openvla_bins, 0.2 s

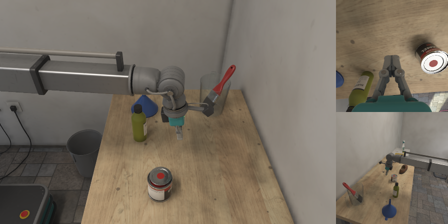R 37 72 790, 14 76 64, -8 65 -75, 0. Camera 702, 1 -76 -64

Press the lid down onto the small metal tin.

106 144 111 122 127 153 0
